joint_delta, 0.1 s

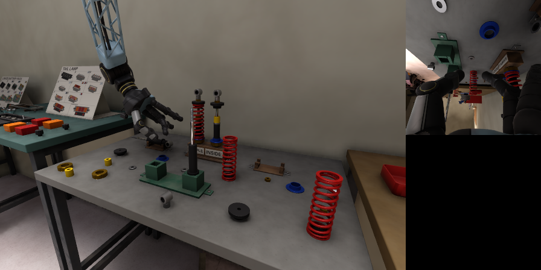R joints -17 56 14 81 -47 75 58, 753 172 127, -3 -63 -77, 100 -6 1, 38, tips 0 -32 175, 30 121 160, 0 29 178, -30 121 160. Torso joints 508. Camera 141 -244 343, 89 35 -30, 37 -93 0

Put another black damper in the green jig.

R512543527395527504457501t500500500i500503497m500500500r500503497
